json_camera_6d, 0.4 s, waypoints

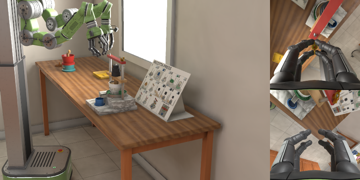R -191 -207 2032, 31 94 14, 91 -25 -32, 18, tips 18 -17 147, 18 17 146, -18 17 147, -18 -17 146. L -182 -267 2290, 0 95 31, -54 25 -80, 0, tips 18 5 146, 18 -8 146, -18 -7 146, -18 6 146. Base. Camera 1540, 0 -95 -30
{"right": {"position": [-0.191, -0.207, 2.032], "rotation": [0.266, -0.226, 0.937, 0.914, -0.249, -0.320], "gripper": 0.018, "thumb": [0.018, -0.017, 0.147], "index": [0.018, 0.017, 0.146], "middle": [-0.018, 0.017, 0.147], "ring": [-0.018, -0.017, 0.146]}, "left": {"position": [-0.182, -0.267, 2.290], "rotation": [0.840, 0.169, -0.516, -0.543, 0.255, -0.800], "gripper": 0.000, "thumb": [0.018, 0.005, 0.146], "index": [0.018, -0.008, 0.146], "middle": [-0.018, -0.007, 0.146], "ring": [-0.018, 0.006, 0.146]}, "base": [0.000, 0.000, 0.000]}

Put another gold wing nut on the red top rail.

{"right": {"position": [-0.191, -0.208, 2.033], "rotation": [0.267, -0.228, 0.936, 0.914, -0.249, -0.321], "gripper": 0.018, "thumb": [0.019, -0.017, 0.147], "index": [0.018, 0.016, 0.146], "middle": [-0.018, 0.017, 0.147], "ring": [-0.018, -0.016, 0.146]}, "left": {"position": [-0.179, -0.265, 2.290], "rotation": [0.839, 0.159, -0.520, -0.543, 0.253, -0.800], "gripper": 0.000, "thumb": [0.018, -0.015, 0.134], "index": [0.018, 0.021, 0.128], "middle": [-0.018, 0.023, 0.127], "ring": [-0.018, -0.024, 0.126]}, "base": [0.000, 0.000, 0.000]}
